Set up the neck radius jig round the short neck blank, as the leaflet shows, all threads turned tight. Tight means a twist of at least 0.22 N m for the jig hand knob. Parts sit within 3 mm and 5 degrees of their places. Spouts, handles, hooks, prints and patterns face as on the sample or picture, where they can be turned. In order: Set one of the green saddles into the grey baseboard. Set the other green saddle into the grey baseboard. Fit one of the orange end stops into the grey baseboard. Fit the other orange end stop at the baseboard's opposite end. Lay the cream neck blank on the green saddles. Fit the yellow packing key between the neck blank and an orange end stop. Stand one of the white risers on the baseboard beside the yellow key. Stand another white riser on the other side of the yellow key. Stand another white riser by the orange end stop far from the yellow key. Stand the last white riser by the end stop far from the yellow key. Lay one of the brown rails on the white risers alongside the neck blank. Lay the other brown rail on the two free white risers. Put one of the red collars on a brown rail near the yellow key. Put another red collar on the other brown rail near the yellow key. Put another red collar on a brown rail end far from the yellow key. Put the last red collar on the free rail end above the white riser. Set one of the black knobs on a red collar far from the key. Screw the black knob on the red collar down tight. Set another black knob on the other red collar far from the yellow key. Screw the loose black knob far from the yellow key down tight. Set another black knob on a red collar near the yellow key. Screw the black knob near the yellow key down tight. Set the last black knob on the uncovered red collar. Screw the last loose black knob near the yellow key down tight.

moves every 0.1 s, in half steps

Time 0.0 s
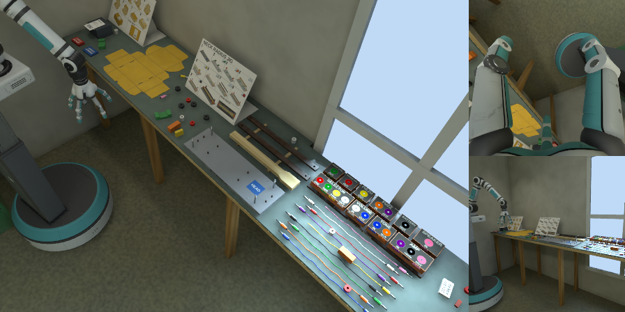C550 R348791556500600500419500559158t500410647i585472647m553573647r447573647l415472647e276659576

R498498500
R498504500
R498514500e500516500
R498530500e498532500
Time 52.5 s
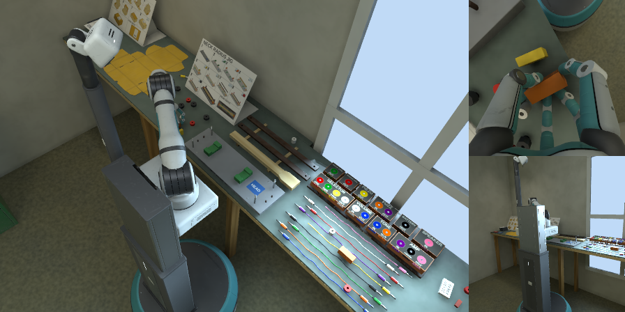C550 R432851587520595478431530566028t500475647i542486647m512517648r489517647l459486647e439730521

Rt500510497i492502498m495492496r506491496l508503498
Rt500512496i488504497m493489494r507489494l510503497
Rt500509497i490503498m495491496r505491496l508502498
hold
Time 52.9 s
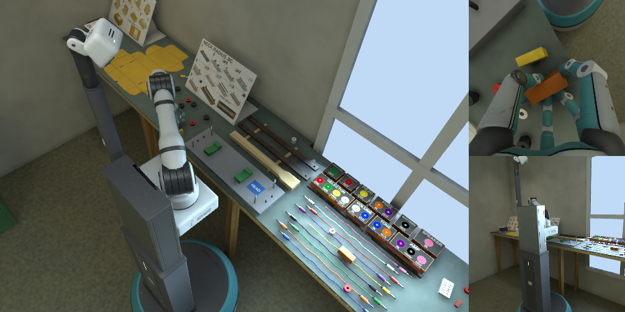C550 R432851587520595478431530566024t500477647i542487647m510516647r490516647l460487646e439730521

Rr504491496l508502498
Rt500509496m497491496
hold
Ri490502497m497490495r503490495l509502498
R501496496i489502497
R501480496r503489495l510502498
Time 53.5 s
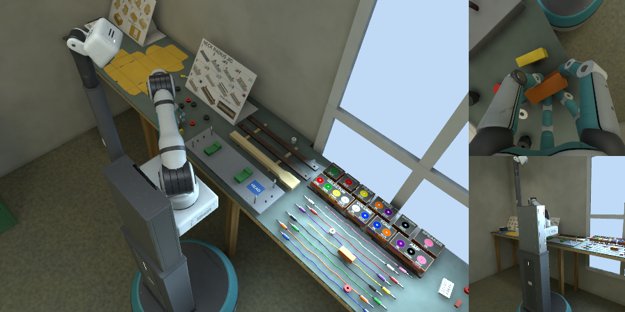C550 R432851587520595478431530566024t500477647i541487646m510516647r490516647l460487646e439730521

R500460498502504500500t500510496i489503497l510502497
R502440498508520499500m497490495
R503428495514540497500i488503497m497489495l511502497
R507432493520562496500t500510495
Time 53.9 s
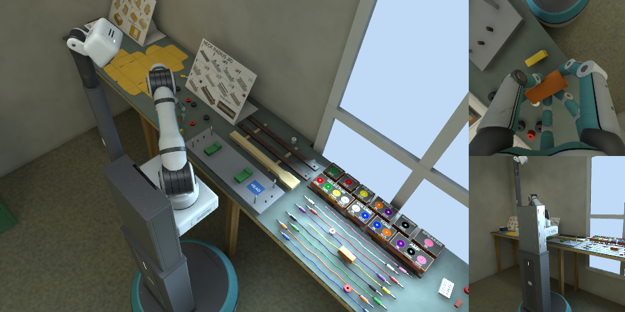C550 R432838587517597482448525581023t500477647i541487646m510516647r490515647l460487646e441721517

R510444490524578496500t500511495i487503497r504488494l512502497
R516454487524582498500i487503496m497488494
R520460486522584500500
R521464484519584503500
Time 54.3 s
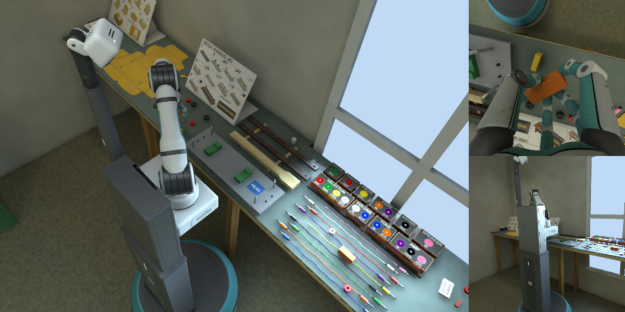C550 R436828584510599490508509599023t500478647i541487646m510516647r490515647l460487646e446709509

R525470481517584505500
R527476479517586505500
R529480479516586507500
R529482479514584510500
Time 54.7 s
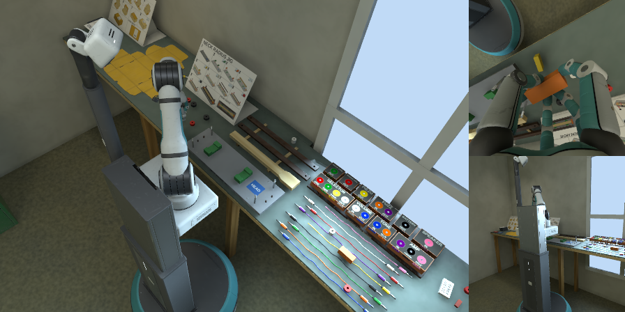C550 R441824581501600500567499574023t500478647i541487646m510516647r490515647l460487646e451700501

R531486478510586512500
R533490478509586515500m498488495r503488494l512503496
R533492478509584515500
R534494475507584517500
